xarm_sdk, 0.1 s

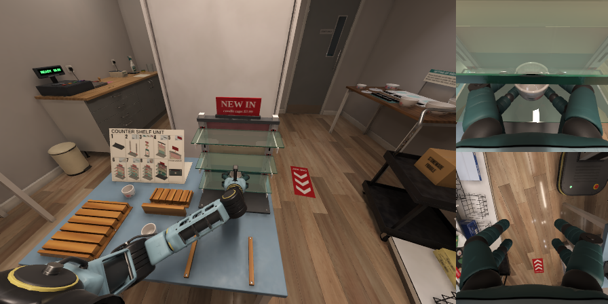R 201 -502 984, 0 0 -100, 0 100 0, 68, tips 19 -42 131, 19 42 131, -19 42 131, -19 -42 131. L 602 164 898, 88 24 -41, 26 -97 -1, 42, tips 19 29 130, 19 -30 131, -19 -27 131, -19 26 131. Base. Head 20 36. Camera 134 28 1392, 76 28 -59, 34 -94 0
right.set_servo_cartesian([200.8, -501.6, 983.7, 179.8, -0.1, 179.8])
right.set_gripper_position(517)
right.move_thumb(18.6, -42.1, 131.3)
right.move_index(18.6, 42.1, 130.8)
right.move_middle(-18.6, 42.4, 131.2)
right.move_ring(-18.6, -42.5, 131.0)
left.set_servo_cartesian([602.0, 163.8, 897.8, -179.2, -65.6, 14.5])
left.set_gripper_position(323)
left.move_thumb(18.7, 29.0, 130.3)
left.move_index(18.6, -29.6, 130.6)
left.move_middle(-18.6, -27.4, 130.6)
left.move_ring(-18.6, 26.4, 130.8)
base.move(0.0, 0.0, 0.0)
head.move(20.0, 35.9)

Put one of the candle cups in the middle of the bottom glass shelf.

right.set_servo_cartesian([201.0, -501.7, 983.6, 179.9, -0.1, 179.8])
right.set_gripper_position(521)
right.move_index(18.6, 42.5, 130.8)
right.move_middle(-18.6, 42.7, 131.2)
right.move_ring(-18.6, -42.8, 131.0)
left.set_servo_cartesian([601.8, 163.8, 897.0, -179.2, -65.6, 14.4])
left.set_gripper_position(225)
left.move_thumb(18.7, 30.1, 130.4)
left.move_index(18.6, -30.6, 130.6)
left.move_middle(-18.6, -28.4, 130.6)
left.move_ring(-18.6, 27.6, 130.9)
base.move(0.0, 0.2, 0.0)
